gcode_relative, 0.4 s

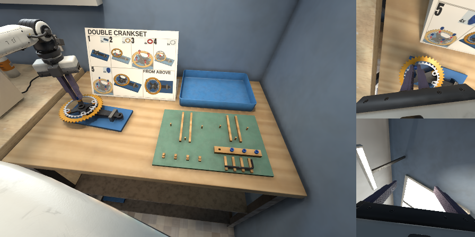R 384 -15 1883, 63 71 32, 44 2 -90, 128. L 453 632 931, 0 0 -100, 61 -80 0, 12. Base. Head 22 48. Camera 143 30 1358, 62 26 -74, 38 -92 0

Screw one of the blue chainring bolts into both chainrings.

T2 G91 G1 X-0.7 Y0.3 Z-0.2 A0.0 B0.2 C-45.1 S7.1
